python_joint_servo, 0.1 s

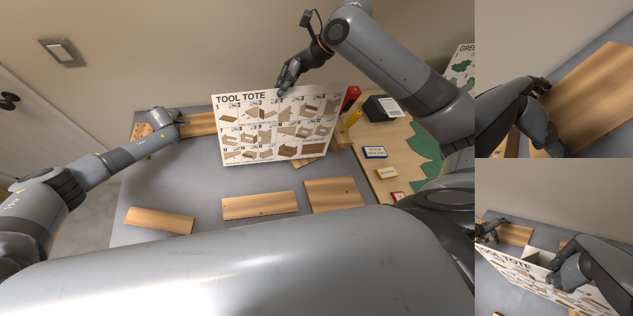R joints 29 66 -21 115 86 -82 62, 524 -208 302, -41 51 -75, 86 -4 -50, 0, tips 17 38 123, 24 51 125, 6 53 124, -13 54 120. L joints 42 37 -69 69 21 -42 68, 669 180 13, 1 1 -100, -100 -2 -1, 96, tips 17 26 116, 30 -118 116, 6 -118 118, -19 -118 114. Torso joints 842. Base. Head -9 62. Camera 114 -10 697, 46 -7 -89, -16 -99 0
right.servo_j([0.510, 1.157, -0.360, 2.014, 1.493, -1.432, 1.074])
right.gripper.move(0.000)
right.move_thumb(0.017, 0.038, 0.123)
right.move_index(0.024, 0.051, 0.125)
right.move_middle(0.006, 0.053, 0.124)
right.move_ring(-0.013, 0.054, 0.120)
left.servo_j([0.727, 0.645, -1.210, 1.210, 0.365, -0.728, 1.187])
left.gripper.move(0.096)
left.move_thumb(0.017, 0.026, 0.116)
left.move_index(0.030, -0.118, 0.116)
left.move_middle(0.006, -0.118, 0.118)
left.move_ring(-0.019, -0.118, 0.114)
torso.move(0.842)
base.move(0.000, 0.000, 0.000)
head.move(-0.159, 1.089)

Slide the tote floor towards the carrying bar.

right.servo_j([0.512, 1.158, -0.360, 2.013, 1.495, -1.435, 1.075])
right.move_thumb(0.023, 0.068, 0.109)
right.move_index(0.023, 0.034, 0.117)
right.move_middle(0.006, 0.041, 0.118)
right.move_ring(-0.013, 0.052, 0.119)
left.servo_j([0.645, 0.721, -1.192, 1.382, 0.291, -0.785, 1.235])
left.move_thumb(0.017, 0.014, 0.122)
left.move_index(0.030, -0.108, 0.120)
left.move_middle(0.006, -0.114, 0.119)
left.move_ring(-0.019, -0.116, 0.115)
base.move(0.000, 0.000, 0.001)
